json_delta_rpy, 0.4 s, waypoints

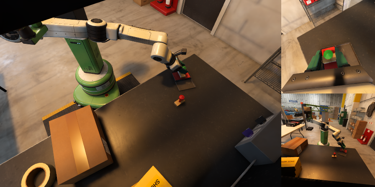R 202 832 75, -24 71 -66, 95 32 0, 45. Camera 810 688 713, -52 -11 -85, -18 98 -2

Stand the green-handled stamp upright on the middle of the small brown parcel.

{"arm": {"position": {"x": 0.4, "y": -0.5, "z": -0.4}, "grip": 0.00}}
